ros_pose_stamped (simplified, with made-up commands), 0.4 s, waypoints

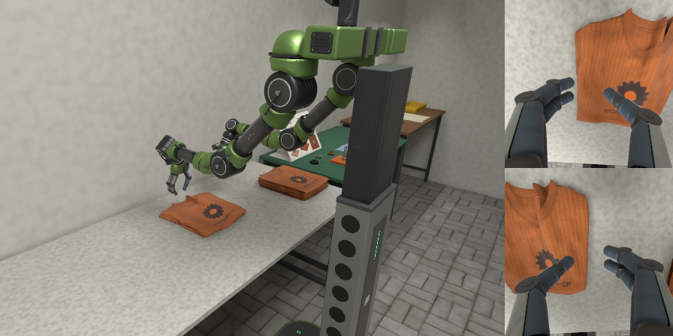R 683 -154 966, 8 0 -100, -1 -100 0, 44, tips 0 -31 145, 12 30 147, -12 30 147. L 685 135 966, 8 1 -100, -2 -100 -1, 43, tips 0 31 146, 12 -30 147, -12 -30 146. Base. Camera -483 1146 1670, 56 -75 -36, -79 -61 3
right_pose: {position: {x: 0.6829, y: -0.1539, z: 0.9658}, orientation: {x: 0.999, y: -0.006, z: 0.038, w: 0.001}}
right_gripper: {position: 0.0435}
right_thumb: {thumb_x: 0.0000, thumb_y: -0.0310, thumb_z: 0.1453}
right_index: {index_x: 0.0115, index_y: 0.0296, index_z: 0.1465}
right_middle: {middle_x: -0.0115, middle_y: 0.0296, middle_z: 0.1466}
left_pose: {position: {x: 0.6850, y: 0.1346, z: 0.9660}, orientation: {x: -0.999, y: 0.008, z: -0.038, w: 0.004}}
left_gripper: {position: 0.0433}
left_thumb: {thumb_x: 0.0000, thumb_y: 0.0308, thumb_z: 0.1458}
left_index: {index_x: 0.0115, index_y: -0.0295, index_z: 0.1468}
left_middle: {middle_x: -0.0115, middle_y: -0.0296, middle_z: 0.1465}
base: {forward: 0.0000, left: 0.0000, turn_left: 0.000}

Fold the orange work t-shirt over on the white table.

right_pose: {position: {x: 0.6865, y: -0.1540, z: 0.9633}, orientation: {x: 0.999, y: -0.006, z: 0.037, w: 0.001}}
right_gripper: {position: 0.0439}
right_thumb: {thumb_x: 0.0000, thumb_y: -0.0305, thumb_z: 0.1453}
right_index: {index_x: 0.0115, index_y: 0.0299, index_z: 0.1465}
right_middle: {middle_x: -0.0115, middle_y: 0.0298, middle_z: 0.1466}
left_pose: {position: {x: 0.6885, y: 0.1345, z: 0.9638}, orientation: {x: -0.999, y: 0.009, z: -0.038, w: 0.004}}
left_gripper: {position: 0.0435}
left_thumb: {thumb_x: 0.0000, thumb_y: 0.0306, thumb_z: 0.1458}
left_index: {index_x: 0.0115, index_y: -0.0297, index_z: 0.1468}
left_middle: {middle_x: -0.0115, middle_y: -0.0297, middle_z: 0.1465}
base: {forward: 0.0560, left: 0.0000, turn_left: 0.000}
